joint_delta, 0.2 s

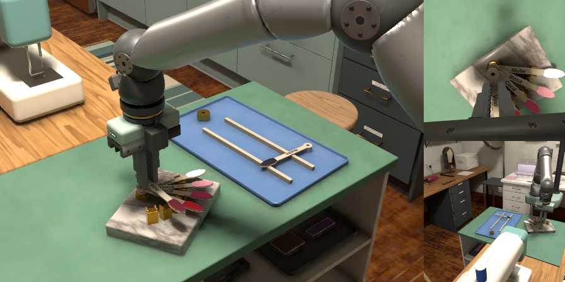R joints -18 41 1 77 -1 62 18, 622 195 879, 0 0 -100, 1 -100 0, 10. Torso joints 428. Camera -51 598 1451, 66 -53 -54, -62 -78 1

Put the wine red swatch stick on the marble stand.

R499503499503501494505490
